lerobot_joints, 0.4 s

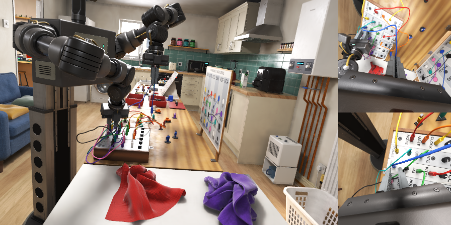R joints 84 21 -103 125 -58 5 51, 300 -53 890, -37 31 -88, 64 77 0, 19. L joints 123 14 -101 118 -68 23 146, 434 65 1103, 5 -7 -100, 77 64 0, 3. Torso joints 747. Base. Camera 908 -865 1215, -37 90 -23, 91 40 10
{"right_j1.pos": 83.9, "right_j2.pos": 21.5, "right_j3.pos": -103.0, "right_j4.pos": 124.8, "right_j5.pos": -57.9, "right_j6.pos": 4.8, "right_j7.pos": 51.0, "right_grip.pos": 17, "left_j1.pos": 122.9, "left_j2.pos": 13.8, "left_j3.pos": -101.5, "left_j4.pos": 117.6, "left_j5.pos": -68.4, "left_j6.pos": 22.6, "left_j7.pos": 146.3, "left_grip.pos": 2, "t1.pos": 746.8, "forward.pos": 0.0, "left.pos": 0.0, "turn_left.pos": 0.0}

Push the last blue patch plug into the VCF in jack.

{"right_j1.pos": 92.3, "right_j2.pos": 25.4, "right_j3.pos": -97.6, "right_j4.pos": 124.2, "right_j5.pos": -60.0, "right_j6.pos": 15.4, "right_j7.pos": 55.2, "right_grip.pos": 17, "left_j1.pos": 122.9, "left_j2.pos": 13.8, "left_j3.pos": -101.5, "left_j4.pos": 117.5, "left_j5.pos": -68.5, "left_j6.pos": 22.6, "left_j7.pos": 146.2, "left_grip.pos": 0, "t1.pos": 746.9, "forward.pos": 0.1, "left.pos": 0.0, "turn_left.pos": 0.0}
